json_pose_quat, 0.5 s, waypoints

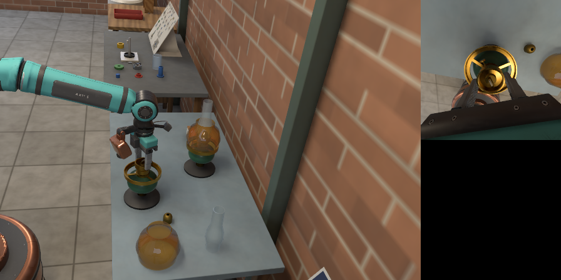R 699 0 170, 0 0 -100, 46 -89 0, 56. Camera 639 -1145 1001, 21 82 -53, 98 -17 12
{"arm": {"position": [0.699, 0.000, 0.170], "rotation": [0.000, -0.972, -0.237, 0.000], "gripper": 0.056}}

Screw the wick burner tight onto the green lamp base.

{"arm": {"rotation": [0.000, -0.972, -0.236, 0.000], "gripper": 0.072}}
